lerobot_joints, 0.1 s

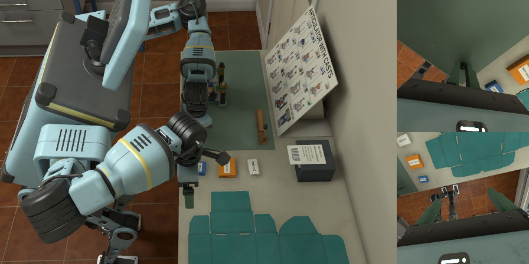R joints 26 128 28 119 132 -87 40, 375 -328 278, 0 0 -100, 0 -100 0, 110. L joints 132 18 -107 115 -87 74 -54, 401 33 29, 0 1 -100, 52 -86 0, 14. Torso joints 342. Base. Camera 397 -911 1206, 0 63 -78, 100 -2 -1
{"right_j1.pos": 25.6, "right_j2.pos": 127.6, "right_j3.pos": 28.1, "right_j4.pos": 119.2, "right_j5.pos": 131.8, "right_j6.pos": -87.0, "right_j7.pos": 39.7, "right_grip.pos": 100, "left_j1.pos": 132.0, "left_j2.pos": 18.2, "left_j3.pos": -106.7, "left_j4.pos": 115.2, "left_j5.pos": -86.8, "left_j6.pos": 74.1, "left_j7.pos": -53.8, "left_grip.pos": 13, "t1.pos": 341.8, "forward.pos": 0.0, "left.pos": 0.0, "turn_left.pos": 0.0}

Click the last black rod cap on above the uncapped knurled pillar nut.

{"right_j1.pos": 25.5, "right_j2.pos": 127.6, "right_j3.pos": 28.1, "right_j4.pos": 119.3, "right_j5.pos": 131.7, "right_j6.pos": -86.9, "right_j7.pos": 39.7, "right_grip.pos": 100, "left_j1.pos": 135.5, "left_j2.pos": 22.2, "left_j3.pos": -105.0, "left_j4.pos": 115.7, "left_j5.pos": -82.5, "left_j6.pos": 76.2, "left_j7.pos": -58.1, "left_grip.pos": 8, "t1.pos": 342.6, "forward.pos": 0.0, "left.pos": 0.1, "turn_left.pos": 0.0}
